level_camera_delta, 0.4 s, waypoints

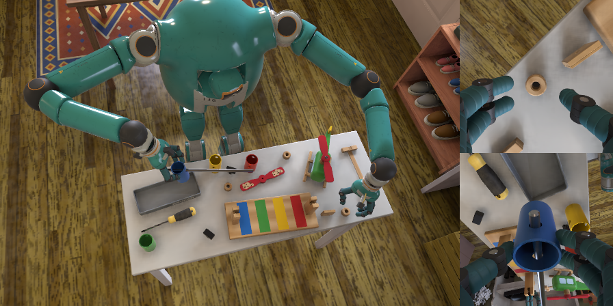R -109 1022 446, 42 91 -1, 4 0 100, 36, tips 0 -27 145, 12 26 146, -12 26 146. L 500 1161 374, -8 98 -19, -84 4 54, 45, tips 0 32 145, 12 -30 146, -12 -30 146. Base. Camera 1238, 5 90 44, 100 -6 0

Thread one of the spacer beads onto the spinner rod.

R500500500500500500485t500533486i500472489m500472488 L509522502501496501501t500500500i500500500m500500500 B500500500
